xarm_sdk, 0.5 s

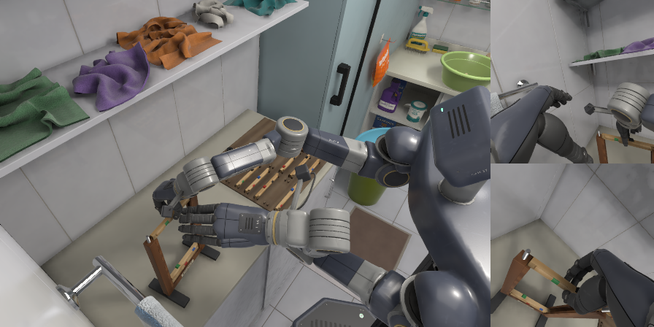R 680 -9 1116, 0 -1 -100, 96 -30 1, 10, tips 16 32 124, 24 57 125, 7 57 125, -10 42 56, -22 41 51. L 511 125 1321, 62 -34 -71, -78 -34 -52, 96, tips 15 12 123, 21 -106 124, 4 -106 125, -13 -107 122, -28 -104 102. Base. Camera 379 486 1852, 13 -70 -70, -98 -18 0
right.set_servo_cartesian([680.4, -9.2, 1116.2, 179.6, 0.6, 72.8])
right.set_gripper_position(89)
right.move_thumb(15.8, 31.8, 123.7)
right.move_index(24.1, 56.9, 124.9)
right.move_middle(6.6, 56.7, 125.3)
right.move_ring(-10.3, 41.8, 56.3)
right.move_little(-21.7, 41.3, 51.3)
left.set_servo_cartesian([511.2, 124.9, 1320.6, -144.1, -28.4, -85.3])
left.set_gripper_position(850)
left.move_thumb(15.1, 12.0, 123.1)
left.move_index(21.1, -105.7, 124.2)
left.move_middle(4.0, -106.2, 125.3)
left.move_ring(-12.5, -106.9, 121.5)
left.move_little(-28.1, -104.4, 102.2)
base.move(0.0, 0.0, 0.0)

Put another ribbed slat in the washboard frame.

right.set_servo_cartesian([681.7, -7.8, 1045.8, 179.4, 2.6, 72.8])
right.set_gripper_position(0)
right.move_thumb(15.9, 41.4, 121.2)
right.move_index(22.7, 52.0, 123.3)
right.move_middle(6.0, 50.8, 123.0)
right.move_ring(-10.5, 42.1, 56.1)
right.move_little(-21.2, 41.3, 51.2)
left.set_servo_cartesian([510.9, 124.9, 1320.9, -144.1, -28.4, -85.3])
base.move(0.0, -0.1, 0.0)
